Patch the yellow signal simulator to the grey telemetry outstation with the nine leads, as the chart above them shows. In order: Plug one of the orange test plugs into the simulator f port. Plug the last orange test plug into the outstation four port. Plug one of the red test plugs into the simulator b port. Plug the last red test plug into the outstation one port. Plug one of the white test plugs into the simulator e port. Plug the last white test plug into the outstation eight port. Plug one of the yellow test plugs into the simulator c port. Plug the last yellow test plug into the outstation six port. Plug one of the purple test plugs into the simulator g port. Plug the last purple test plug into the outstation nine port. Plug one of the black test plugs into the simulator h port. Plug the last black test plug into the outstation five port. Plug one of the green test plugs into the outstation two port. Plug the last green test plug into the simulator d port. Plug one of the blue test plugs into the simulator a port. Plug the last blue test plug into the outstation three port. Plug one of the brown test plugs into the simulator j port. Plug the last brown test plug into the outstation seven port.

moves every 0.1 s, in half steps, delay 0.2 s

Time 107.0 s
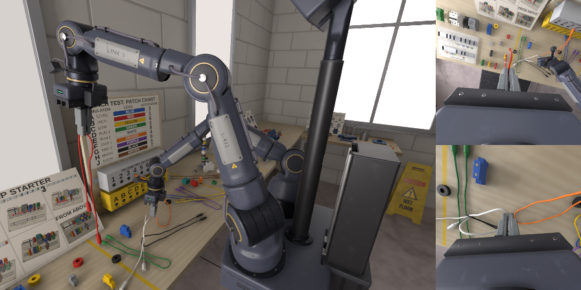C518 R434645450487599501515501599003e503541466 L408541392484599506537500593002e492502373

R521420473501508506500
R520420471501508504500
R522424471501508504500
R522422471501508504500
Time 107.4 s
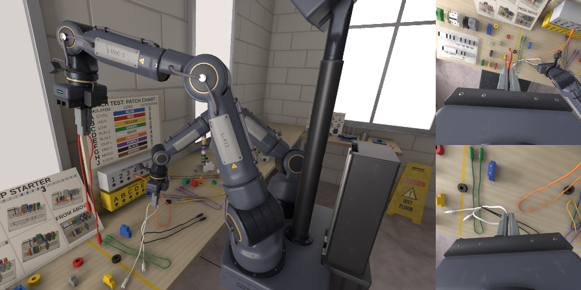C518 R438628444484599503521500598003e510528462 L408541392484599506537500593002e492502373

R521420475501508504500
R517420478503508506500
R516418480503508506500
R514416484501506506500
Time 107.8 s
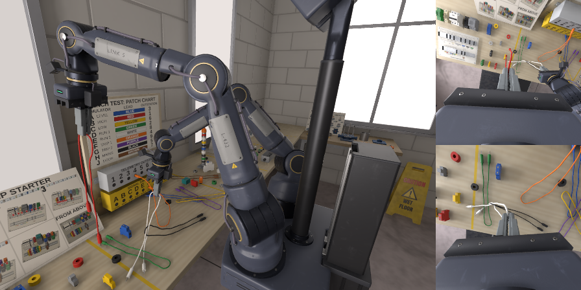C518 R442609438480598506528500596003e519517458 L408541392484599506537500593002e492502373

R511412491501506506500
R507416495503506506500
R504414497503506508500
R502412500503506508500
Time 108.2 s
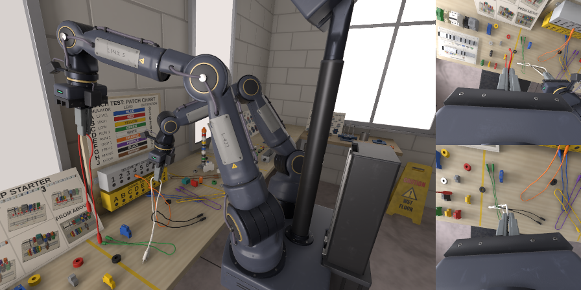C518 R444593436477597508532500595003e528511456 L408541392484599506537500593002e492502373

R504412499503506508500
R504412499503506508500
R504412499503506508500
R502414502503506508500
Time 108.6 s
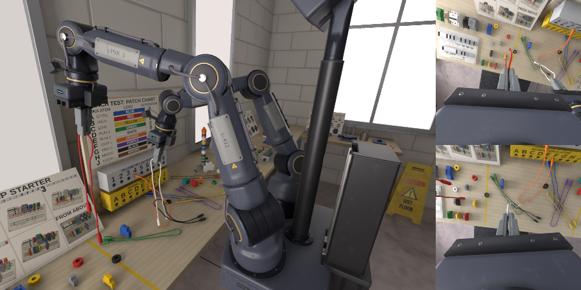C518 R444573435471595511536500593003e534506455 L408541392484599506537500593002e492502373

R504416501503506506500
R504412501503506508500
R504412499503506508500
R504414499503506508500
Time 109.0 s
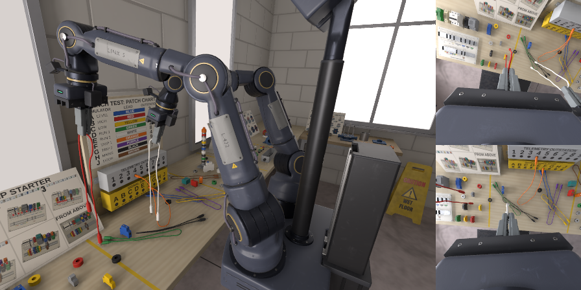C518 R444555436467593514540500592003e538504453 L408541392484599506537500593002e492502373

R504422499503506506500
R504430501503506506500
R502446500503504506500
R502462502503502504500
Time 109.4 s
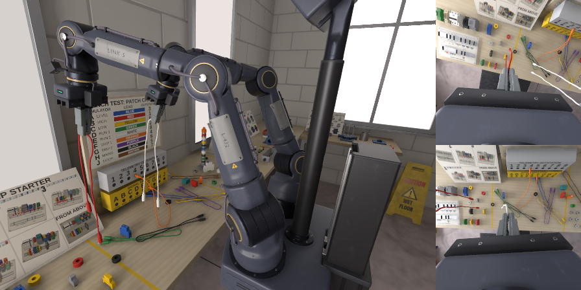C518 R444536436463591518545501589003e538504449 L408541392484599506537500593002e492502373

R504480501
R504494499
hold
hold
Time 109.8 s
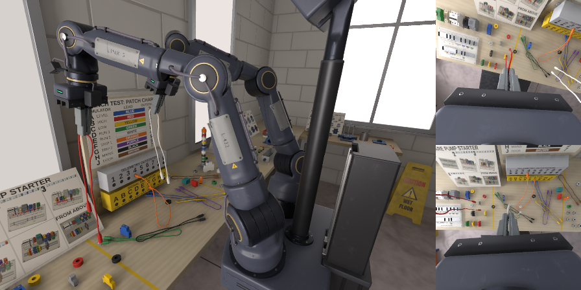C518 R444532436462591519545500589003e537504448 L408541392484599506537500593002e492502373

hold
hold
hold
hold
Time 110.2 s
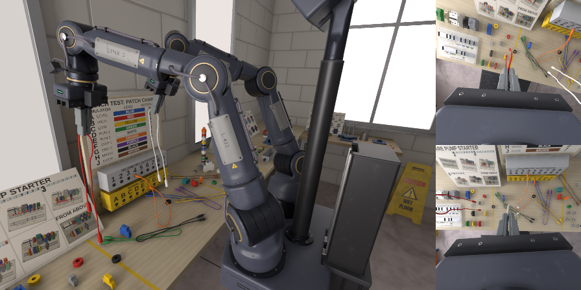C518 R444532436462591519545500589003e537504448 L408541392484599506537500593002e492502373

hold
hold
hold
hold
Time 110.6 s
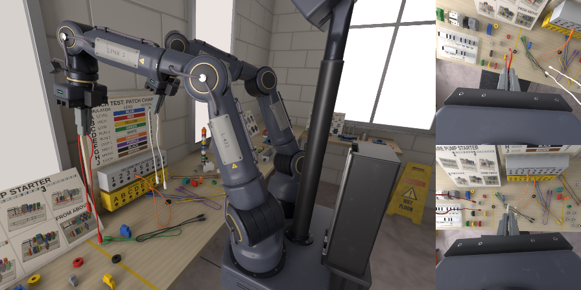C518 R444532436462591519545500589003e537504448 L408541392484599506537500593002e492502373

hold
hold
hold
hold
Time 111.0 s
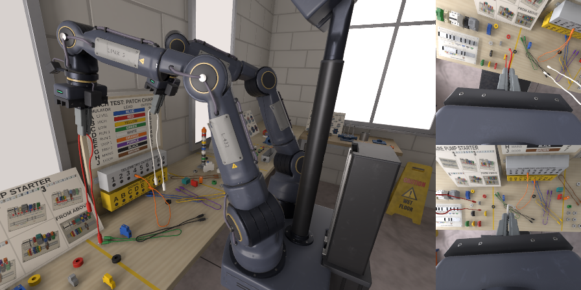C518 R444532436462591519545500589003e537504448 L408541392484599506537500593002e492502373

hold
hold
hold
hold
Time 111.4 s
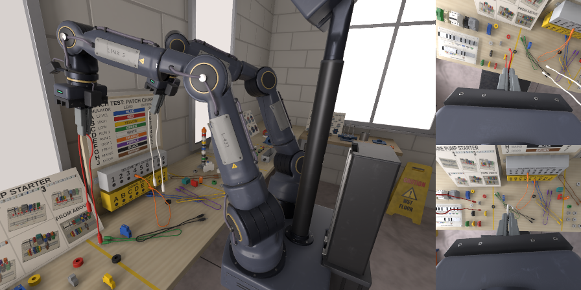C518 R444532436462591519545500589003e537504448 L408541392484599506537500593002e492502373

hold
hold
hold
hold
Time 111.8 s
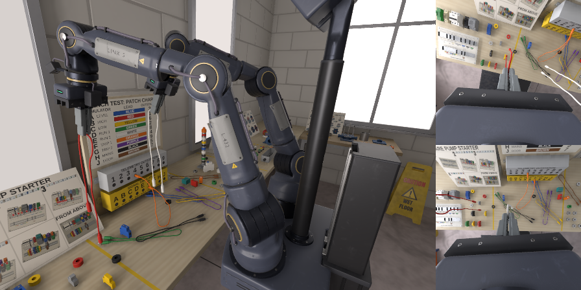C518 R444532436462591519545500589003e537504448 L408541392484599506537500593002e492502373

hold
hold
hold
hold
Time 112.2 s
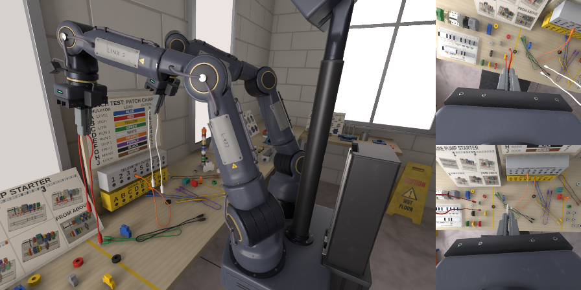C518 R444532436462591519545500589003e537504448 L408541392484599506537500593002e492502373

hold
hold
hold
hold
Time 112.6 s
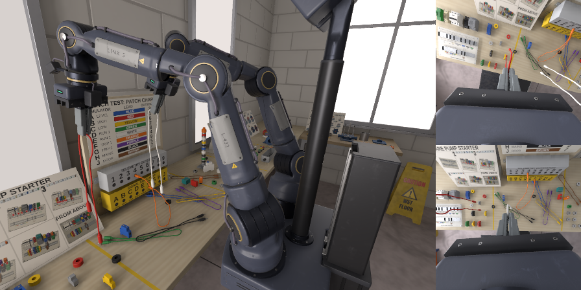C518 R444532436462591519545500589003e537504448 L408541392484599506537500593002e492502373

hold
hold
hold
hold
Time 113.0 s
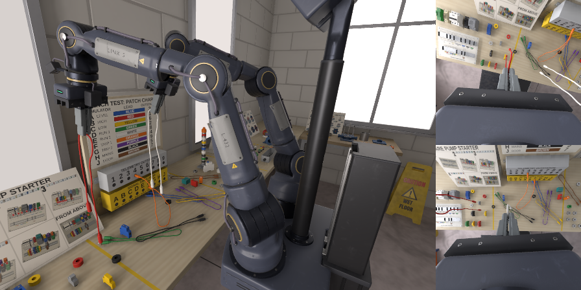C518 R444532436462591519545500589003e537504448 L408541392484599506537500593002e492502373

R511514521500506498500
R516528542497512496500
R519532552497514496500
R519532552497514496500
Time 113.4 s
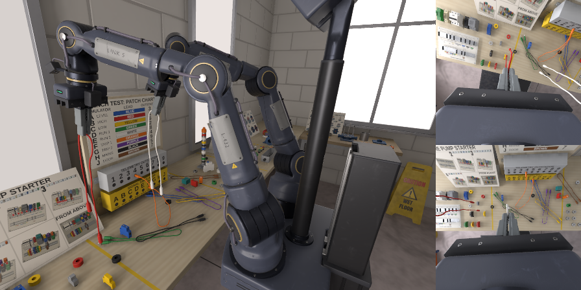C518 R446536440464591520549500587003e539504450 L408541392484599506537500593002e492502373

R521532550497514496500
R519532550497516496500
R518532548497516496500
R518534548497514496500 L508500501502496500500
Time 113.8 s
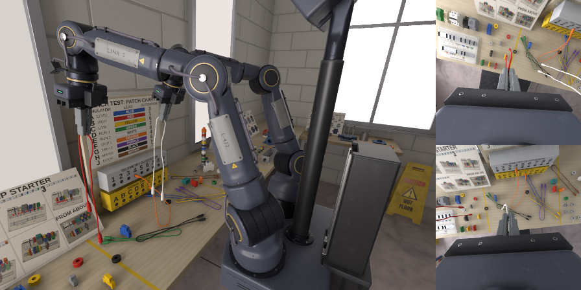C518 R449543451469593522558500581003e543502455 L408541393484599506537500593002e492502373

R520534548497514496500 L531518502502484500500
R518532548498514498500 L553536503500472502500
R520530548498514498500 L565544504500466502500e564478478
R519532550497514496500 L567546503500462500500e556484479
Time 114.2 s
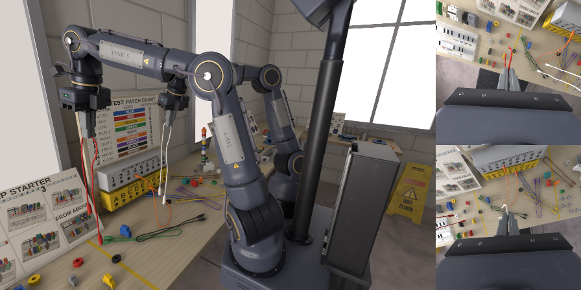C518 R453552463475594523568500573003e545502459 L416546393483598504523500597002e499499370

R516532546497514496500 L565544504500464498500e547488476
R516534546497514496500 L563546502500464498500
R518532548496514499500 L565546502500462500500
R518532548496514499500 L567544503500462500500
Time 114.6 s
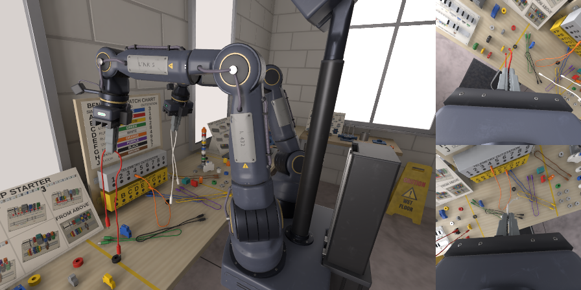C518 R456559473480595523575500566003e546502463 L429557394483599500495499600002e511496364

R518532548497514496500 L567544505500464500500
R516532546497514496500 L561546504500466500500
R516532546496514499500 L538550501500478500500
R518534544496512499500 L516556502
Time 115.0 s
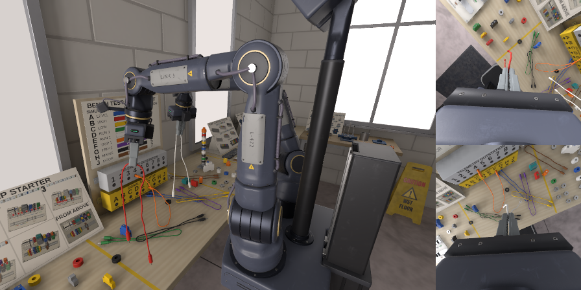C518 R459567484484596523582500557003e547503466 L442567395483598495470499595002e519495360

R512544527498508498500 L511568509
R507558509 L517576520
R517570504 L533568536502498498500
R533580508 L549556552
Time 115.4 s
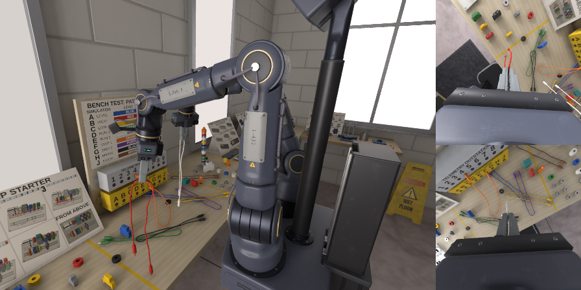C518 R462579489487597522585500553003e546504469 L445583398484599495468500595002e519495366

R556568513498502500500 L556542559502498500500
R575556518 L559540563502496498500
R583544521498502498500 L556542561502494498500
R585544521498504498500 L554548559502494498500
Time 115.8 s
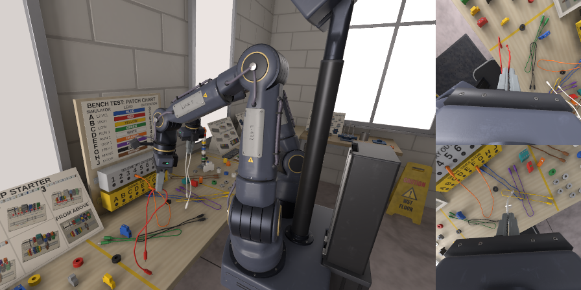C518 R472592492487597521585500552003e551502471 L456592409485599495466500594002e523496376

R583548519496504497500 L554554556501494496500
R581554520496504497500 L551556554503492496500
R579558520494504497500 L549558554503492496500e514524563
R577560518494506497500 L549560554503492496500
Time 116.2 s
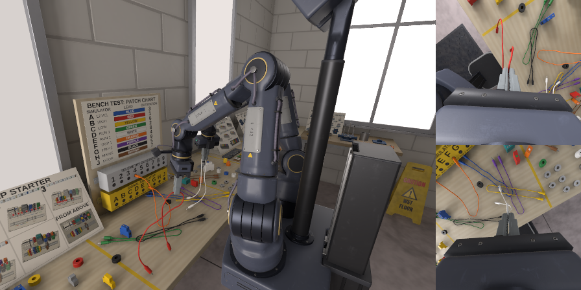C518 R493605497489598518587500550003e560501473 L468606424488599495460500592002e526500389

R573564519493506495500 L547564550503492496500
R569564517493506495500 L542566545503490496500
R564570514494506497500 L538570543503490496500
R560574514494506497500 L538572541503490496500
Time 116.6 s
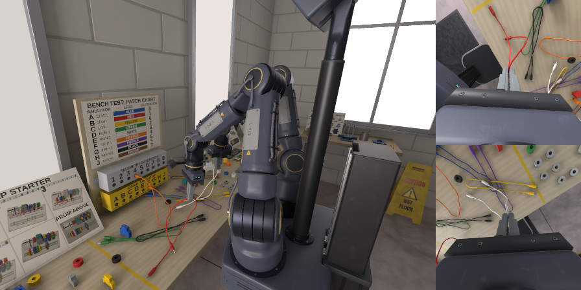C518 R506617501493599514589500546003e562502477 L477619434491600496454500589002e528507403

R558578513494506497500e469524538 L537576539503490496500
R556580513494508497500e466532545 L535578538503490496500
R552580511494508497500 L533578534505490495500
R548582510493506495500 L530580530505490495500
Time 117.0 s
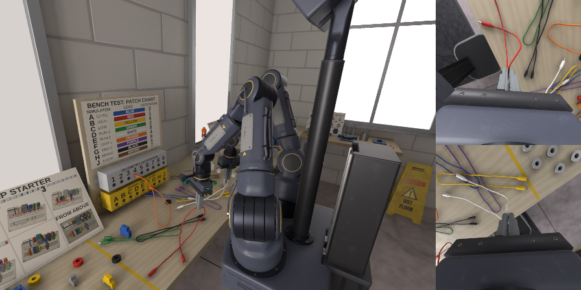C518 R519635505495600509591501541003e556507485 L485636443495600497447500585002e527516416

R544584510491506495500 L528582529503490496500
R539586509492508497500 L524582527503490496500
R531578506494506499500 L519574520504490497500
R523568503496504499500 L514564512504492497500
